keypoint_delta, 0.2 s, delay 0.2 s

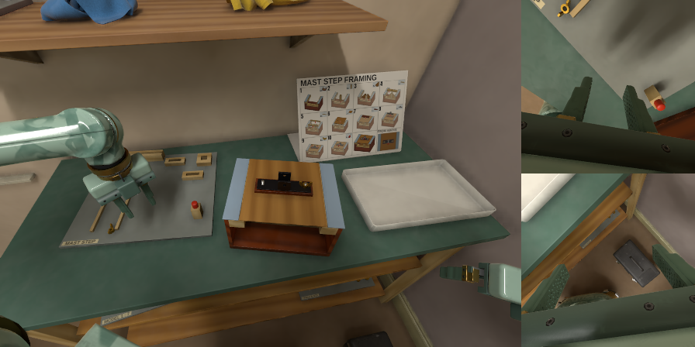R 412 447 145, 14 91 40, 94 1 -34, 110. L -279 432 313, 1 100 0, 73 -1 68, 42. Base. Head 20 46. Camera 550, 0 72 69, 100 0 0

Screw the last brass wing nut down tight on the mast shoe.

R500500500 L416540496460499519534499480 B500500500
